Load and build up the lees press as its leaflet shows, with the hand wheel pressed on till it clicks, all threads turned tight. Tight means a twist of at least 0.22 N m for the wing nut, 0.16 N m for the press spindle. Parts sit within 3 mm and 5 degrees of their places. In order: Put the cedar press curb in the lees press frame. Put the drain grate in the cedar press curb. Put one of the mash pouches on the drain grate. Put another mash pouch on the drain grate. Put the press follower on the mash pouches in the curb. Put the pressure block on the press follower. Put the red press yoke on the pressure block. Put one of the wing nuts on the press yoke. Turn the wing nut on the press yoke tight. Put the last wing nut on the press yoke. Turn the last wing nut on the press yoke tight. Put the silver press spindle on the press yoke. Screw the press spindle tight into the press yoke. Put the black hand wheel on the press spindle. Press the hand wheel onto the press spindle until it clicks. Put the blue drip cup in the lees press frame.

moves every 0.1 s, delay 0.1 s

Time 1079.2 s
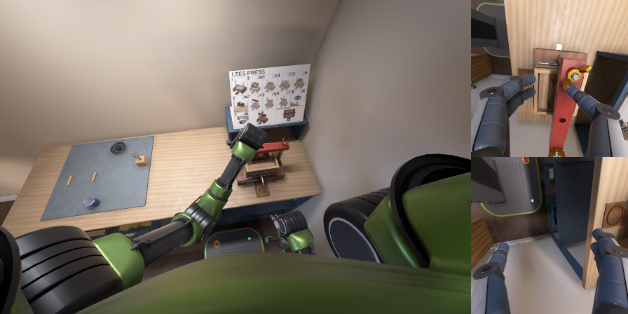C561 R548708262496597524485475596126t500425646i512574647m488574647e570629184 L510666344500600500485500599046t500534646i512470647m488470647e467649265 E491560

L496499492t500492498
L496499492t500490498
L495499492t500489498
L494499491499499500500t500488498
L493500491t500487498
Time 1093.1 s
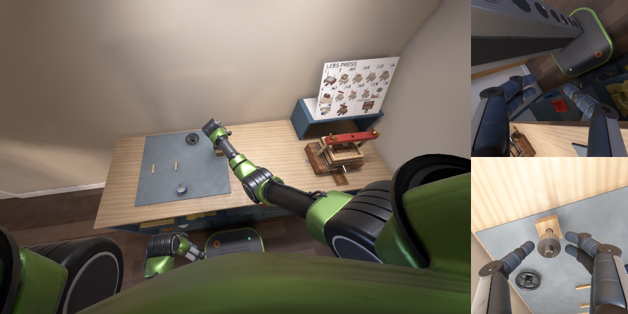C561 R473703384500600500496500400047t500468645i512531646m488531646e521640295 L459705243552582476434556550044t500531646i512470647m488470647e452628164 E491560

Rt500505500i500496500m500496500
Rt500505500i500496500m500496500
Rt500505500i500496500m500496500
Rt500505500i500496500m500496500
Rt500505500i500496500m500496500
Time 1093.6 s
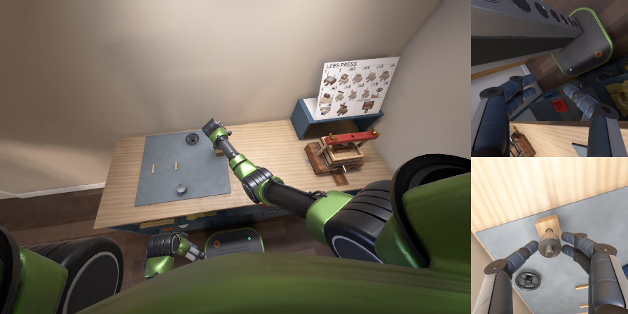C561 R473703384500600500496500400033t500476645i512526646m488526646e521640295 L459705243552582476434556550044t500531646i512470647m488470647e452628164 E491560

Rt500505500i500496500m500496500
Rt500499500i500496500m500496500
Rt500505498i500497499m500497499
Rt500515494i500490497m500490497
Rt500525489i500484494m500484494
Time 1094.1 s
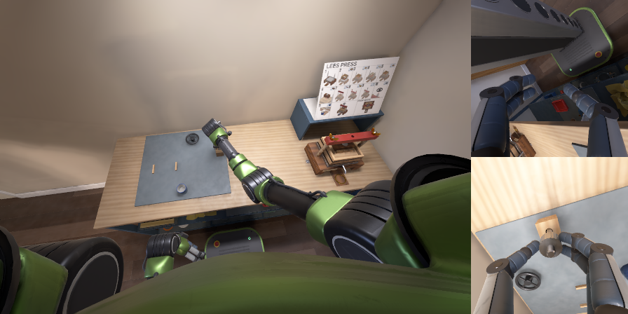C561 R473703384500600500496500400028t500478645i512523646m488523646e521640295 L459705243552582476434556550044t500531646i512470647m488470647e452628164 E491560

Rt500526488i500481493m500481493
R501496499
R501482499i500480493m500480493
R501464500t500523490
R503443500
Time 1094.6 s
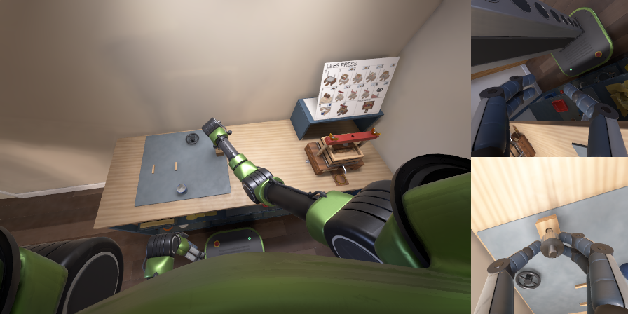C561 R473700384500600500496500400024t500481644i512522646m488522646e521640295 L459705242552582476434556550044t500531646i512470647m488470647e452628164 E491560

R509429499500502500500
R527430498500505500500
R548439497500508500500
R566453495499511500500
R575462495499513500500
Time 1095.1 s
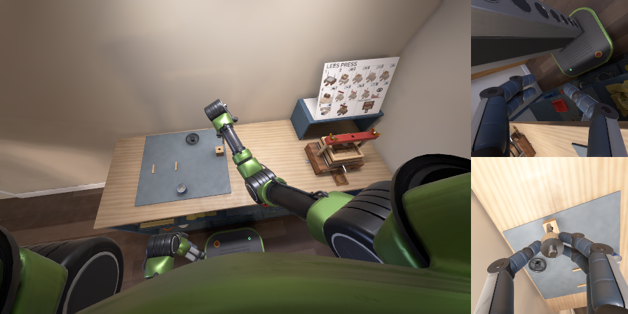C561 R484673384500600501489501401024t500481644i512522646m488522646e524642295 L459705242552582476434556550044t500531646i512470647m488470647e453628164 E491560

R579468495499514500500
R580470495499514500500
R580471495500514499500
R581471495500514499500
R581471495500514499500
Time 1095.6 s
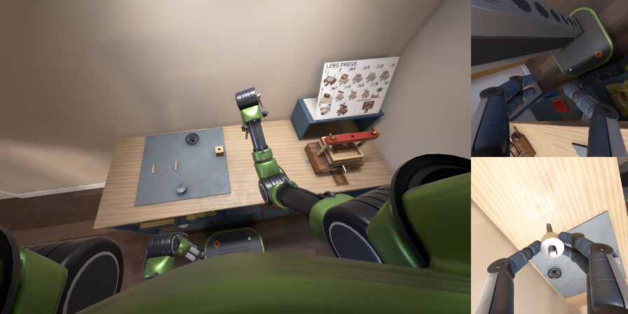C561 R518659382499600500469500405024t500481644i512522646m488522646e536646294 L459705242552582476434556550044t500531646i512470647m488470647e452628164 E491560

R581471495499514500500
R580471495499514500500
R580470495500514499500
R580470495500514499500
R580470494500515499500
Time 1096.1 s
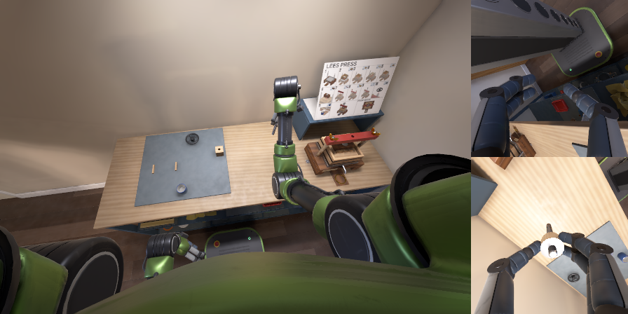C561 R553647381499600500450500414024t500481644i512522646m488522646e548645298 L459705243552582476434556550044t500531646i512470647m488470647e452628164 E491560

R580470494500515499500
R580470495500514499500
R580473495500514499500
R580476495500514500500
R581480494500514500500
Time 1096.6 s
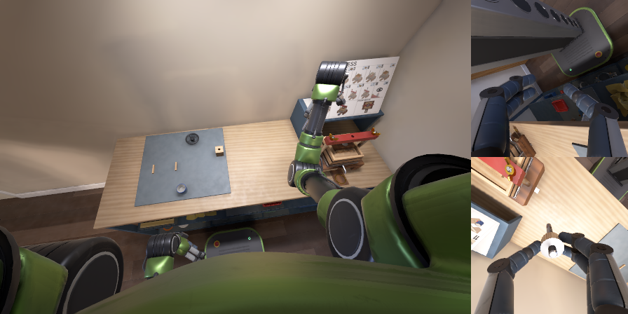C561 R589635379500600500432500427024t500481644i512522646m488522646e562640305 L459705242552582476434556550044t500531646i512470647m488470647e452628164 E491560

R582484494500514499500
R582489494500515499500
R582493494500515499500
R582496494500515499500
R581499494500514499500
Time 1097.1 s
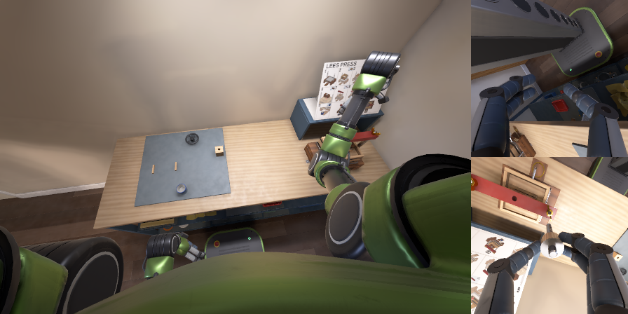C561 R626630378499600500417499444024t500481644i512522646m488522646e580631309 L458705242552582476434556550044t500531646i512470647m488470647e452628164 E491560

R574509495500513499500
R562519495501511499500
R540528496501508499500
R520528497
R505520499
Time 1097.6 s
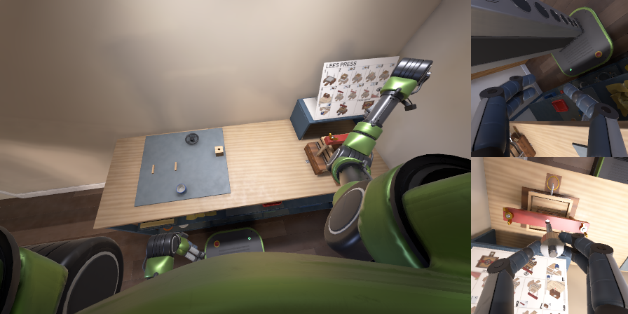C561 R653637376499600500409499459024t500481644i512522646m488522646e594624309 L458705242551582476434556550044t500531646i512470647m488470647e451628164 E491560

hold
hold
R499499499
hold
Rt500522491i500480492m500480492
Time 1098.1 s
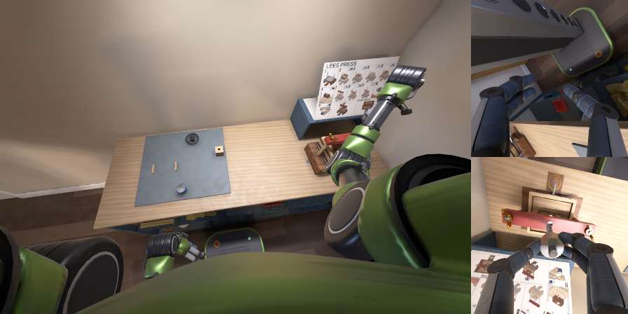C561 R655641376500600500409500459024t500481644i512522646m488522646e594626307 L458705242551582476434556550044t500531646i512470647m488470647e452628164 E491560

hold
hold
hold
R497497498
R496496498
hold
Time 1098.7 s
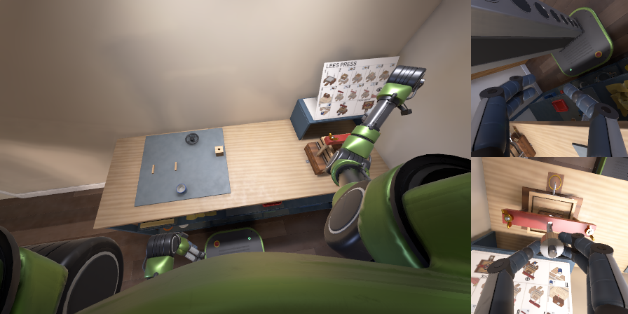C561 R654641376500600500409500459024t500481644i512522646m488522646e594626307 L458705242551582476434556550044t500531646i512470647m488470647e452628164 E491560

hold
hold
hold
R500499500499500501500
R501500501497500503500
R501502501
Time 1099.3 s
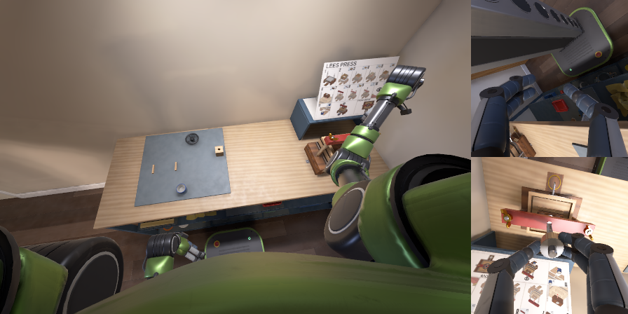C561 R654641376500600500409500459024t500481644i512522646m488522646e593626308 L458705242551582476434556550044t500531646i512470647m488470647e452628164 E491560

R501503500
R500505499
R499505498
R498505498
R499504499
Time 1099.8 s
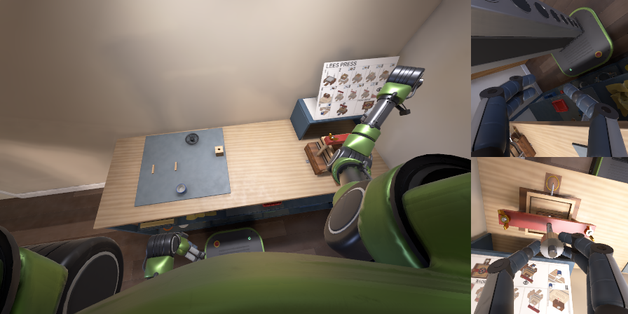C561 R655644377497600497409496459024t500481644i512522646m488522646e594625308 L458705242551582476434556550044t500531646i512470647m488470647e452628164 E491560

R499504499
R499504499
R499505499
R499505498
R499505498
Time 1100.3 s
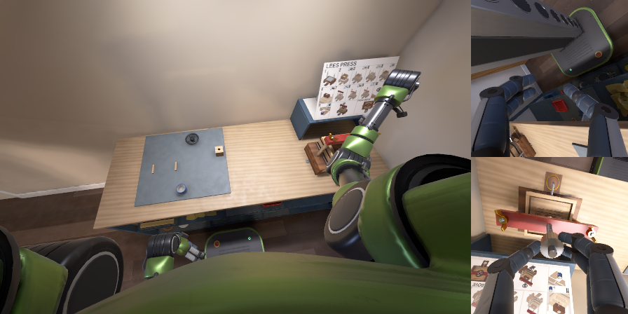C561 R655647377497600497409496459024t500481644i512522646m488522646e594626307 L458705242551582476434556550044t500531646i512470647m488470647e452628164 E491560

R499505498
R499505499
R499505499
R499505499
R499505498
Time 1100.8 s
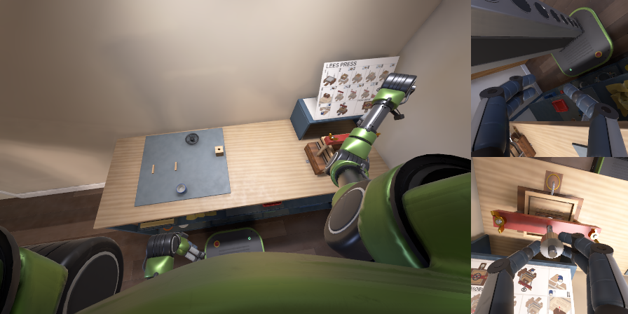C561 R655650377497600497409496459024t500481644i512522646m488522646e593627307 L458705242551582476434556550044t500531646i512470647m488470647e452628164 E491560

R499504498
R499504498
R499504499
R499505499
R498505499
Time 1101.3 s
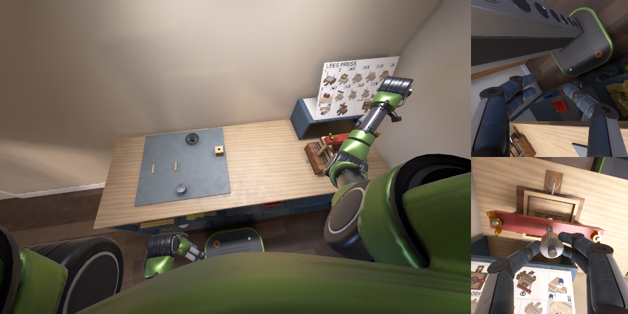C561 R655653377497600497409496459024t500481644i512522646m488522646e593628306 L458705242551582476434556550044t500531646i512470647m488470647e452628164 E491560

R498505499
R499505498
R499505498
R499505498
R499504499
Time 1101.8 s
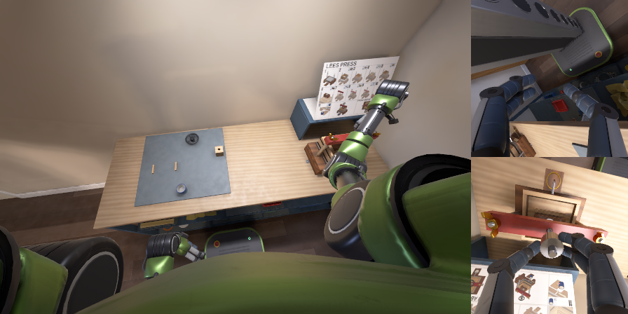C561 R655656377497600497409496459024t500481644i512522646m488522646e592629305 L458705242551582476434556550044t500531646i512470647m488470647e452628164 E491560

R499504499
R499504499
R499505498
R499498499
hold
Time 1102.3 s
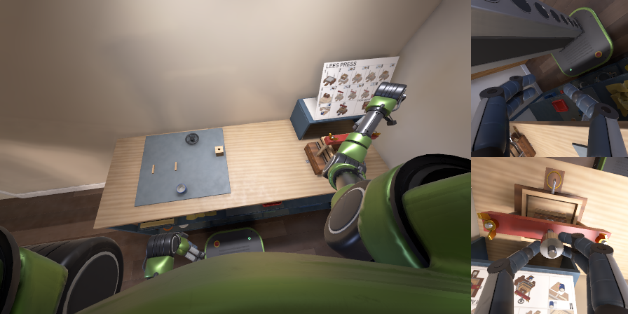C561 R655658377498600498409497459024t500480644i512522646m488522645e592629305 L458705243552582476434556550044t500531646i512470647m488470647e452628164 E491560

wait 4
R499499499t500520492i500482493m500482493
Rt500509497i500492497m500492497
Rt500499500i500501500m500501500
Rt500498500i500501500m500501500
Rt500497500i500502500m500502500
Rt500497500i500503500m500503500
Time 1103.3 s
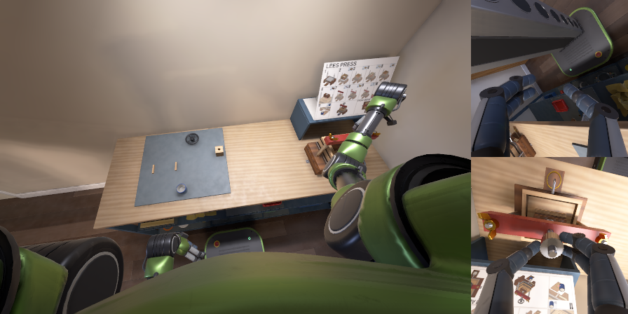C561 R655658377497600497409496459029t500478645i512524646m488524646e592629305 L458705243551582476434556550044t500531646i512470647m488470647e452628164 E491560

Rt500488500i500510500m500510500
Rt500485501i500515501m500515501
Rt500487501i500511501m500511501
hold
hold
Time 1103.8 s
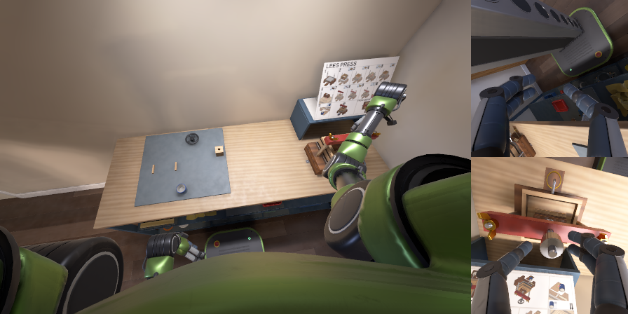C561 R655658377497600497409496459058t500463646i512537647m488537647e592629305 L458705243551582476434556550044t500531646i512470647m488470647e452628164 E491560

hold
R499498498
R491496495501500499500
R480494490502500498500
R479494485503500498500
R487496482
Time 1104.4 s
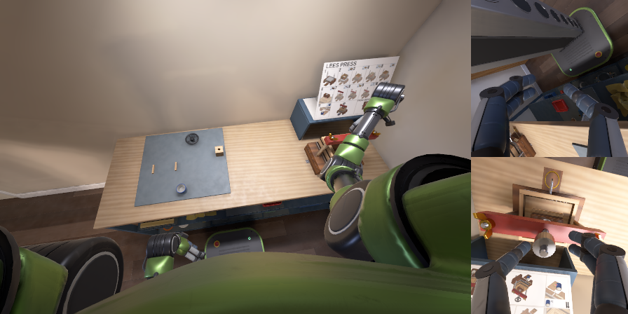C561 R651657375499600499409498459060t500461646i512538647m488538647e590631304 L458705242551582476434556550044t500531646i512470647m488470647e451628164 E491560

R493498481
R493499481
R488498484t500509499
R482499488t500510499
R479499495t500511499
